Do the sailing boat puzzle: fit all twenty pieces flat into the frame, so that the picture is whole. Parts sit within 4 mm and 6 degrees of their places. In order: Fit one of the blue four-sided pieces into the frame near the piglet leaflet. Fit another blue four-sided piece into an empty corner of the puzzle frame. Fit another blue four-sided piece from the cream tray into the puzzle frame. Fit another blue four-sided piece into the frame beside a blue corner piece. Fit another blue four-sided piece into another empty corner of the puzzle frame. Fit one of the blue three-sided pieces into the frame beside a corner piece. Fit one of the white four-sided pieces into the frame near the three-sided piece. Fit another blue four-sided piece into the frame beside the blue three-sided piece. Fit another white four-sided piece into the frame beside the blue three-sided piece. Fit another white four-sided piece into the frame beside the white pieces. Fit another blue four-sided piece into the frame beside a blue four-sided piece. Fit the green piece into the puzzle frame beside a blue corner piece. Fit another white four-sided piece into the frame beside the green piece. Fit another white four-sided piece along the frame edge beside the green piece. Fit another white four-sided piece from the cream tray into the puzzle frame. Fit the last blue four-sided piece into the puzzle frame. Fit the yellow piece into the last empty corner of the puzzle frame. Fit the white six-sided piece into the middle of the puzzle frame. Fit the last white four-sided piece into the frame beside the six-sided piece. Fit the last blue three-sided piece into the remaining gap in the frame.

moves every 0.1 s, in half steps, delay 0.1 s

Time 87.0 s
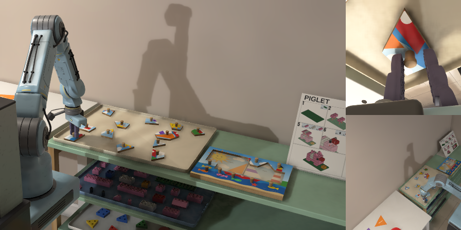C523 R410713675500600500567500426023e399595631

R500502500500500500487
R500500500
hold
hold
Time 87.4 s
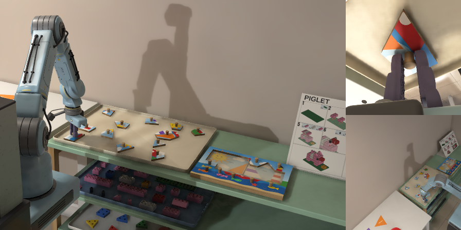C523 R410714675500600500567500426013e399595631

R500498500
R500488500500500500496
R500476500
R502462498
R507452497500502500500
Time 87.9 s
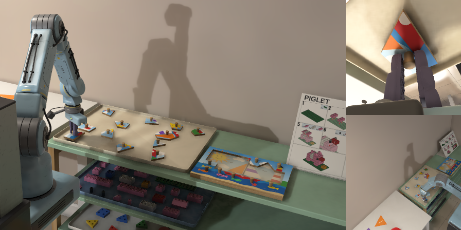C523 R410710675500600500567500426013e399591629

R520458494500506500500
R537468489500510500500
R559482481500516500500
R574494476500520500500
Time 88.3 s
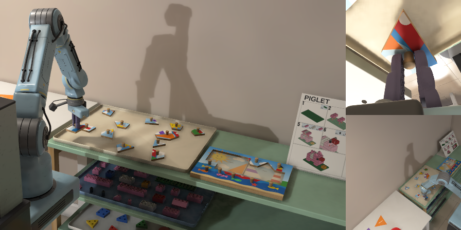C523 R418701672500600500561500421013e403586624

R589502471500524500500
R598500469500528500500
R600498469500528500500
R598500469498528500500
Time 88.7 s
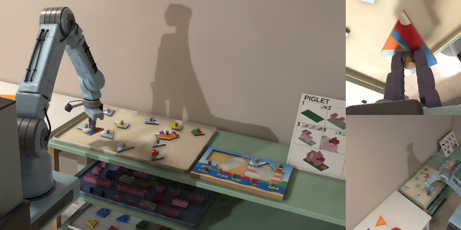C523 R439701666500600500544501410013e414585622

R600502467498528498500
R598500467500526498500
R598500467500528500500
R602500467500528500500
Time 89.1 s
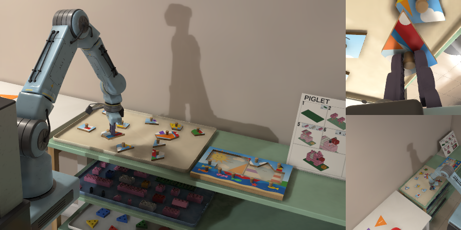C523 R461701658500600500524500403013e426587620

R600500469500528500500
R598500469500528500500
R600500467500528500500
R598502467500528500500
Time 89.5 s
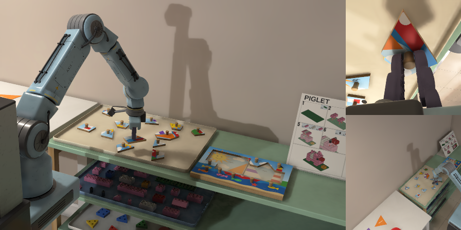C523 R480701651500600500505500400013e438590618

R600500467500528498500
R600500467500528498500
R600500467500526500500
R600500467500528500500
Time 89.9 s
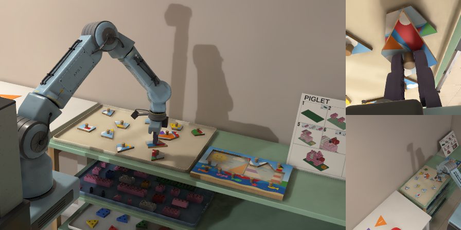C523 R505701643500600500481500402013e450596616

R600500469500528500500
R600500467500528500500
R600502467500528500500
R598502467500528498500
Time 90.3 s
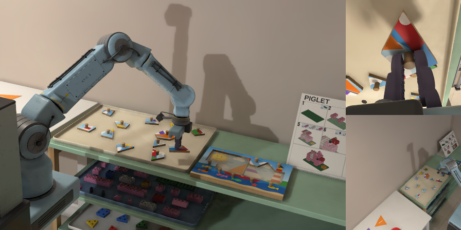C523 R525701636500600499463499407013e463606613

R598500467500526498500
R601500465500528500500
R598500467500528500500
R594502470500526498500
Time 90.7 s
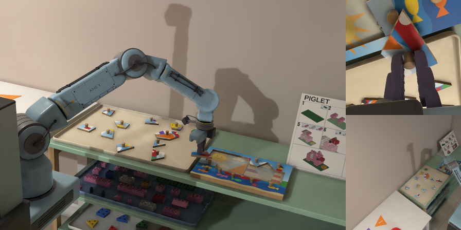C523 R547701629500600499444499417013e477620607

R581504473500522498500
R565508478502518500500
R545510487502512500500
R528512491500506498500
